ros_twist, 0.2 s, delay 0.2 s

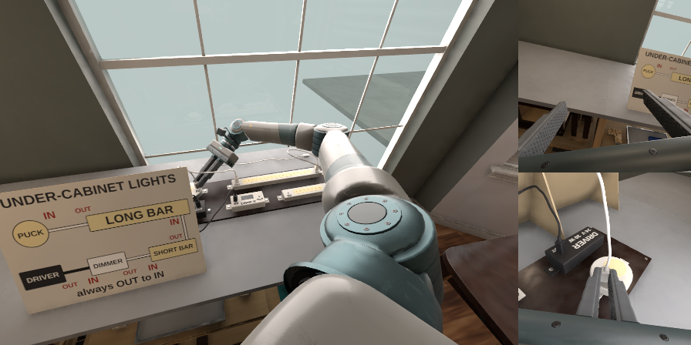R 624 -331 57, 9 84 -53, 99 -10 0, 13. L 460 471 274, 76 -55 -35, -45 -83 32, 128. Base. Head -50 41. Camera 107 -64 569, 48 -58 -65, -77 -64 0

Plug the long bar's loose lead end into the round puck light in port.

right_twist: {linear: {x: -0.003, y: 0.004, z: -0.007}, angular: {x: 0.00, y: 0.00, z: 0.00}}
right_gripper: {position: 0.000}
left_twist: {linear: {x: -0.002, y: 0.001, z: 0.000}, angular: {x: 0.00, y: 0.00, z: 0.00}}
left_gripper: {position: 0.128}
cmd_vel: {linear: {x: 0.000, y: 0.000}, angular: {z: 0.00}}
head: {pan: 0.00, tilt: 0.00}
